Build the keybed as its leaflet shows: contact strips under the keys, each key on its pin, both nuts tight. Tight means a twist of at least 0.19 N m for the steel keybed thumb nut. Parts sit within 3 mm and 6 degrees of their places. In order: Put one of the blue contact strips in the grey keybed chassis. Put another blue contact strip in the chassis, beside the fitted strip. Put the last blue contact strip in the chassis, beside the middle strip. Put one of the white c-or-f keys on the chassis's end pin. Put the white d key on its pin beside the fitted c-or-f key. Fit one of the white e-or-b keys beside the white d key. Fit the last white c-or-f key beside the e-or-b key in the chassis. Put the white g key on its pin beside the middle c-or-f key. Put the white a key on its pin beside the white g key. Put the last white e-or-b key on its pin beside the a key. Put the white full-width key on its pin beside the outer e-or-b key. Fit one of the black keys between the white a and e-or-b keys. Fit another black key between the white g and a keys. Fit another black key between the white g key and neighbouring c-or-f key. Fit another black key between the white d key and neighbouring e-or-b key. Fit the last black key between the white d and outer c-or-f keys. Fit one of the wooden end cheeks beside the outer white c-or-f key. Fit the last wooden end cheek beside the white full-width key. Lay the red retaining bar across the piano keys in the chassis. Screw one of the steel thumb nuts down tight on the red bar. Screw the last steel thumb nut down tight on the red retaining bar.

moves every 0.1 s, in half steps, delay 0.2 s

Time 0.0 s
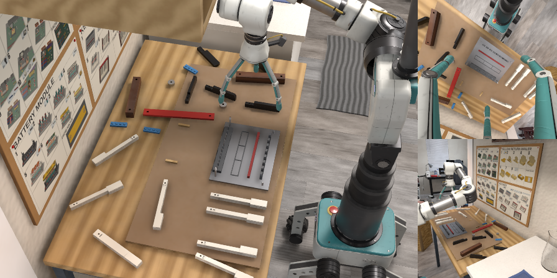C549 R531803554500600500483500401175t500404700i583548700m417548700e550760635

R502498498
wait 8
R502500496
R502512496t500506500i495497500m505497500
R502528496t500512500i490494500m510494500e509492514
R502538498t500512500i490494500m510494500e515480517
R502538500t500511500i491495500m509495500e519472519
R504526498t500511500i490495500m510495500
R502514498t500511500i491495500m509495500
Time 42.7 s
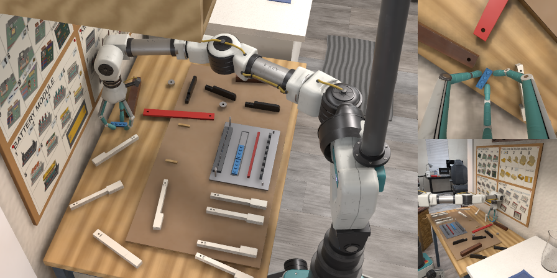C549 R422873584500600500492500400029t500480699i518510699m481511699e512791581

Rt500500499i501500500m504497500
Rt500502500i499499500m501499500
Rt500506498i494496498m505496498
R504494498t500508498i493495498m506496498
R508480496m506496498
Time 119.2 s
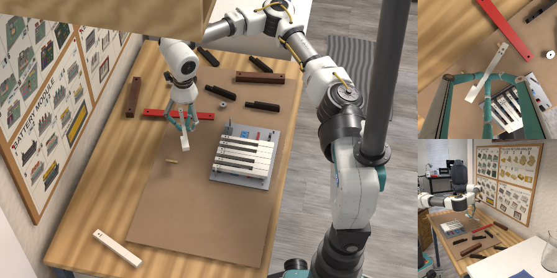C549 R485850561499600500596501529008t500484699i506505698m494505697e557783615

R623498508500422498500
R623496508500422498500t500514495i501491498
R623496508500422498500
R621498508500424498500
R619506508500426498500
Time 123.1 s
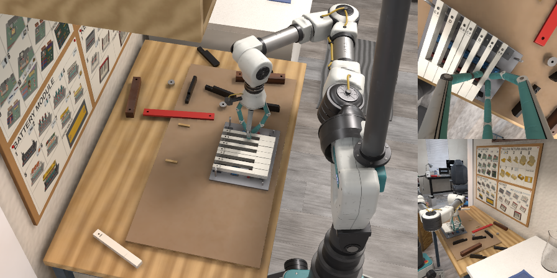C549 R533862566499600498521502598016t500480699i510507698m490507697e605793620

hold
Ri502501501m498501501
Ri502501501m498501501
Ri502501501m498501501
R502494496i502500500
R498474492m499500500
R489454484500502500500t500497500i503501500m497501500
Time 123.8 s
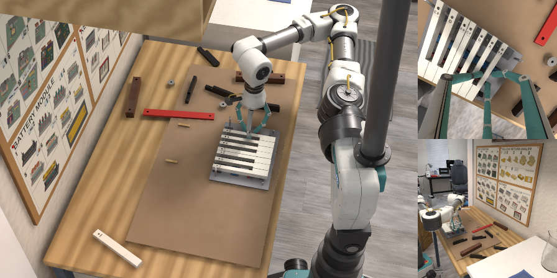C549 R533862566499600498521502598025t500481699i516510699m484509699e605793620

R466448464500504500500t500492500i507504500m493504500
R441456439500508500500m493504500
R420472416500510500500
R409486404500512498500e331460492
R407494400500512500500e333458474
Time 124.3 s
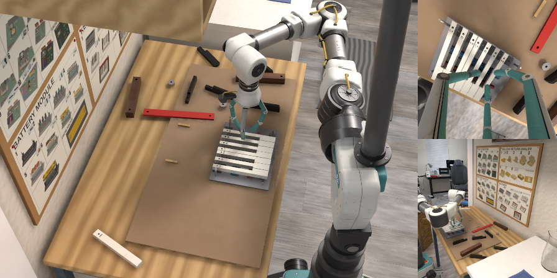C549 R524854558499600498525502597041t500473699i523513699m477513699e587789621

R405496400500512500500
R405498400500512502500
R405498400500512500500
R405498400500512502500
R407498400500512502500
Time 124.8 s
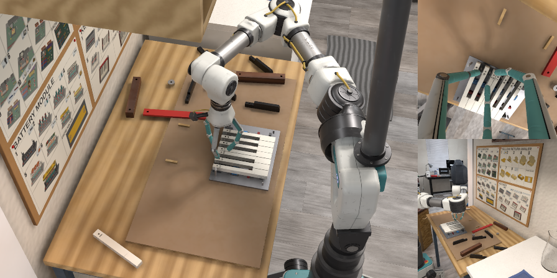C549 R503853537500600499533501594042t500473699i523513699m476514699e550781612

R407496400500512502500e386484423
R407496400500512502500e394482417
R405498400500512500500
R405498400500512502500
R405498400498512502500
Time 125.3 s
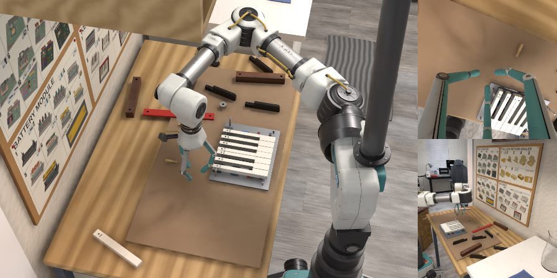C549 R483853515500600500542500591042t500473699i523513699m476514699e524777594

R407498400498512502500
R407496400500512502500
R407498400500512502500
R405498400500512502500
R405498400500512502500
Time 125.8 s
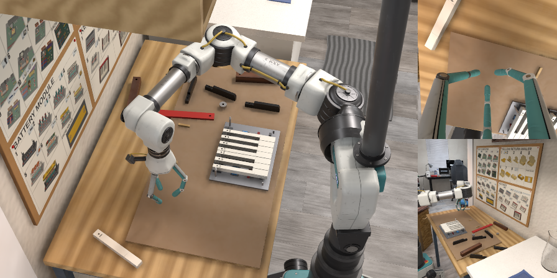C549 R462853494501600500550500587042t500473699i523513699m476514699e506777571

R405498402500512502500
R407498402500510502500
R411508406500510504500
R420518414500510504500
R441536439
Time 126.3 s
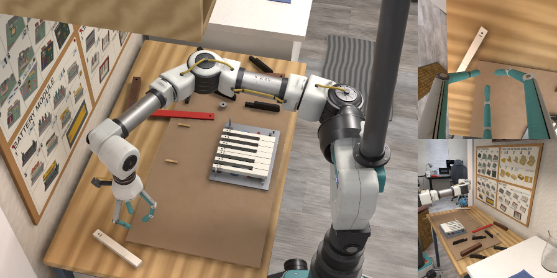C549 R442854473501600500557499582042t500473699i523513699m476514699e496779543

R464546464
R485538487500502502500
R496520496
R502504498
hold
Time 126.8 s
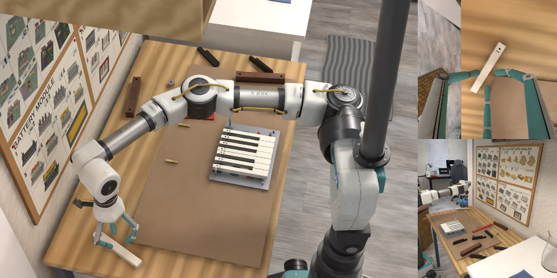C549 R433861465501600500560500580042t500473699i523513699m476514699e494784530

hold
hold
hold
R502512498
R502526500
R502538500
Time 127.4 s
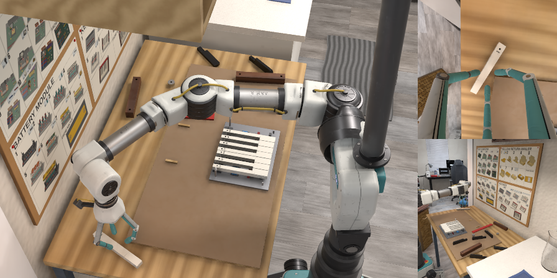C549 R433863465500600500560500580042t500473699i523513699m476514699e494784531

R502540500500500502500
R502534498
R504530498
hold
hold
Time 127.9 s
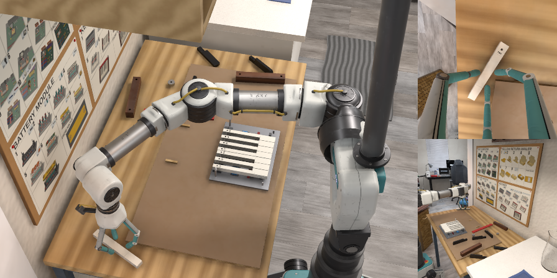C549 R433870465500600500560500580042t500473699i523513699m476514699e494788531

hold
R502498498t500502500i498499500m502499500
Rt500508500i493496500m507496500
Rt500502500i498499500m502499500
Rt500506499i492496498m508495498
Rt500509497i488493496m512493496
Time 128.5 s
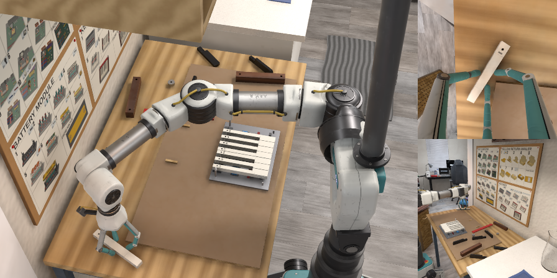C549 R433871465499600500560500580033t500478699i519511699m480511699e494789531

Rt500512497i486492496m514492496
Rt500512497i491492497m509493497
Rt500513497i497492499m503492499
Rt500511497i495493498m505493498
hold
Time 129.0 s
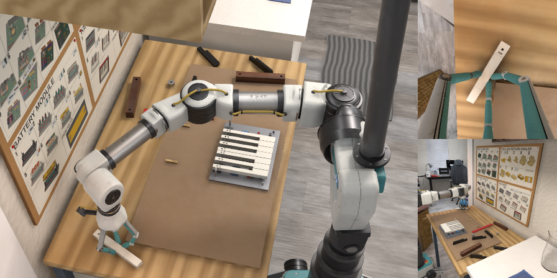C549 R433871465499600500560500580019t500479699i509509697m491509697e494789531

hold
hold
hold
hold
R504498500
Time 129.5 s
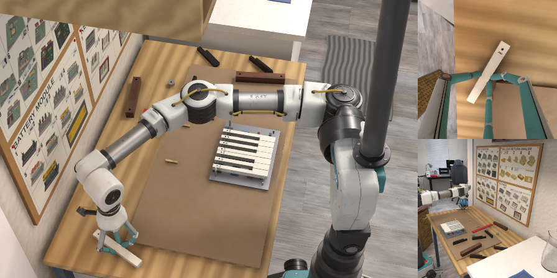C549 R433871465499600500560500580017t500479699i507509697m493509697e494789531

hold
hold
hold
R502476498
R502452498
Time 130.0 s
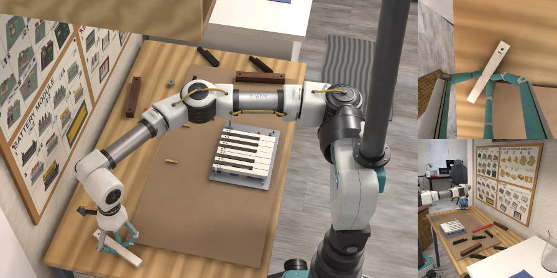C549 R434871465499600500560501580018t500479699i507509697m493509697e494789531

R504424500
R508412504e502452506
R523412519500498500500
R540420540500496500500
R563444563500492498500
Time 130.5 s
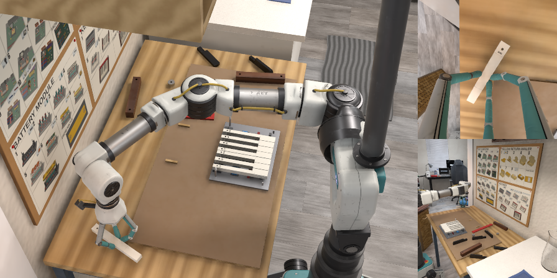C549 R434859465499600500560501580018t500479699i507509697m493509697e494781533

R580466580500490498500
R590488590502490498500
R593494594502490498500
R595498594502490498500
R595498596500488498500
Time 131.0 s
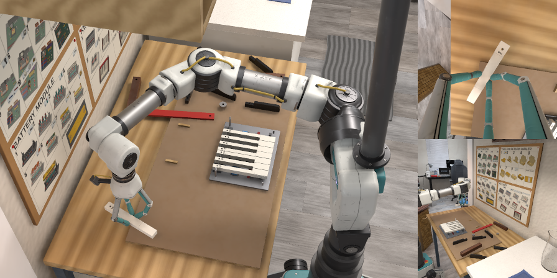C549 R450850483499600500554501584018t500479699i507509697m493509697e500776557

R595498594500488498500
R595498594500488498500e567500607
R595498594502488498500
R595498594502488498500
R597498593502490498500
